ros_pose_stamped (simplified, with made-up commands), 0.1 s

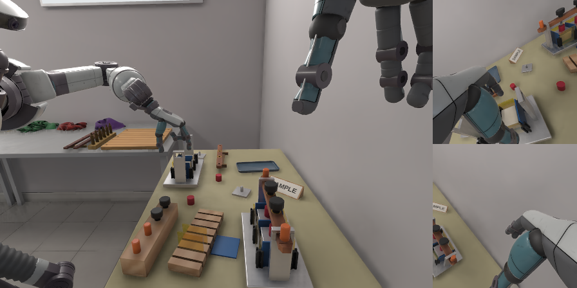R 679 -611 431, 0 0 -100, 100 0 0, 119, tips 21 -14 152, 30 130 154, 6 130 155. L 610 93 151, 4 -4 -100, -96 28 -5, 60, tips 22 -4 153, 21 -114 155, 9 -54 93. Base. Camera 446 -784 461, 35 88 -32, 93 -37 -2
right_pose: {position: {x: 0.6786, y: -0.6106, z: 0.4313}, orientation: {x: 0.707, y: 0.707, z: -0.001, w: 0.001}}
right_gripper: {position: 0.1190}
right_thumb: {thumb_x: 0.0213, thumb_y: -0.0136, thumb_z: 0.1519}
right_index: {index_x: 0.0299, index_y: 0.1296, index_z: 0.1536}
right_middle: {middle_x: 0.0057, middle_y: 0.1303, middle_z: 0.1545}
left_pose: {position: {x: 0.6104, y: 0.0930, z: 0.1510}, orientation: {x: -0.598, y: 0.801, z: -0.026, w: 0.003}}
left_gripper: {position: 0.0599}
left_thumb: {thumb_x: 0.0215, thumb_y: -0.0038, thumb_z: 0.1534}
left_index: {index_x: 0.0215, index_y: -0.1139, index_z: 0.1548}
left_middle: {middle_x: 0.0085, middle_y: -0.0543, middle_z: 0.0934}
base: {forward: 0.0000, left: 0.0000, turn_left: 0.000}

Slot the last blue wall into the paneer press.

right_pose: {position: {x: 0.6795, y: -0.6115, z: 0.4301}, orientation: {x: 0.707, y: 0.707, z: -0.001, w: 0.000}}
right_thumb: {thumb_x: 0.0212, thumb_y: -0.0135, thumb_z: 0.1519}
right_index: {index_x: 0.0300, index_y: 0.1295, index_z: 0.1536}
right_middle: {middle_x: 0.0057, middle_y: 0.1302, middle_z: 0.1545}
left_pose: {position: {x: 0.6145, y: 0.0395, z: 0.1478}, orientation: {x: -0.656, y: 0.754, z: -0.035, w: -0.012}}
left_gripper: {position: 0.0578}
left_thumb: {thumb_x: 0.0215, thumb_y: -0.0054, thumb_z: 0.1534}
left_index: {index_x: 0.0214, index_y: -0.1116, index_z: 0.1548}
left_middle: {middle_x: 0.0085, middle_y: -0.0543, middle_z: 0.0933}
base: {forward: -0.0001, left: 0.0001, turn_left: 0.000}
